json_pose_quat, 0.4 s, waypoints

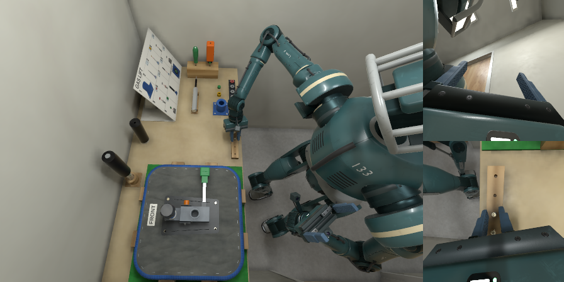R 269 -318 34, 3 36 -93, 100 -7 0, 24. L 226 156 421, -6 11 99, 95 31 2, 110. Base. Camera 559 105 964, -16 -43 -89, -95 30 3
{"right": {"position": [0.269, -0.318, 0.034], "rotation": [0.122, -0.720, -0.669, -0.134], "gripper": 0.024}, "left": {"position": [0.226, 0.156, 0.421], "rotation": [0.809, -0.025, -0.055, -0.585], "gripper": 0.110}, "base": [0.000, 0.000, 0.000]}

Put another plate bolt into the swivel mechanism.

{"right": {"position": [0.269, -0.319, 0.034], "rotation": [0.119, -0.720, -0.670, -0.133], "gripper": 0.000}}
